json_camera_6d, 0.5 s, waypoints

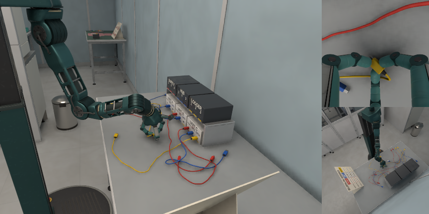R -28 142 1079, 11 83 55, -69 46 -56, 17, tips 0 -17 136, 15 8 136, -14 8 135. Base. Camera 596, 3 -90 -42
{"arm": {"position": [-0.028, 0.142, 1.079], "rotation": [0.720, 0.317, -0.617, -0.686, 0.463, -0.562], "gripper": 0.017, "thumb": [0.000, -0.017, 0.136], "index": [0.015, 0.008, 0.136], "middle": [-0.014, 0.008, 0.135]}, "base": [0.000, 0.000, 0.000]}

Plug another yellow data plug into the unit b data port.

{"arm": {"position": [-0.022, 0.149, 1.060], "rotation": [0.416, 0.396, -0.818, -0.896, 0.330, -0.296], "gripper": 0.002, "thumb": [0.000, -0.011, 0.133], "index": [0.006, 0.003, 0.131], "middle": [-0.007, 0.004, 0.130]}, "base": [0.000, 0.000, 0.000]}
